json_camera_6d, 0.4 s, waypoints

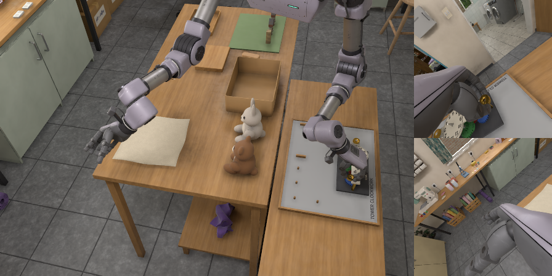R -359 53 1267, -52 85 -6, -51 -25 82, 96, tips 15 -12 123, 26 105 124, 5 106 125, -16 106 122, -40 102 103. L 512 138 1412, 6 67 74, -96 -16 23, 18, tips 15 -30 124, 22 -63 125, 5 -63 125, -12 -43 56, -28 -40 51. Base. Camera 1305, -6 -67 -74
{"right": {"position": [-0.359, 0.053, 1.267], "rotation": [-0.683, -0.457, -0.570, -0.514, -0.255, 0.819], "gripper": 0.096, "thumb": [0.015, -0.012, 0.123], "index": [0.026, 0.105, 0.124], "middle": [0.005, 0.106, 0.125], "ring": [-0.016, 0.106, 0.122], "little": [-0.040, 0.102, 0.103]}, "left": {"position": [0.512, 0.138, 1.412], "rotation": [-0.269, 0.726, -0.633, -0.961, -0.160, 0.226], "gripper": 0.018, "thumb": [0.015, -0.030, 0.124], "index": [0.022, -0.063, 0.125], "middle": [0.005, -0.063, 0.125], "ring": [-0.012, -0.043, 0.056], "little": [-0.028, -0.040, 0.051]}, "base": [0.000, 0.000, 0.000]}

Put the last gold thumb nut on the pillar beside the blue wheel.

{"right": {"position": [-0.359, 0.053, 1.267], "rotation": [-0.682, -0.457, -0.571, -0.514, -0.255, 0.819], "gripper": 0.096, "thumb": [0.015, -0.012, 0.123], "index": [0.026, 0.105, 0.124], "middle": [0.005, 0.106, 0.125], "ring": [-0.016, 0.106, 0.122], "little": [-0.040, 0.102, 0.103]}, "left": {"position": [0.547, 0.133, 1.437], "rotation": [-0.238, 0.732, -0.639, -0.969, -0.135, 0.207], "gripper": 0.003, "thumb": [0.018, -0.049, 0.117], "index": [0.021, -0.053, 0.122], "middle": [0.005, -0.055, 0.121], "ring": [-0.012, -0.043, 0.056], "little": [-0.027, -0.040, 0.051]}, "base": [0.000, 0.000, 0.000]}
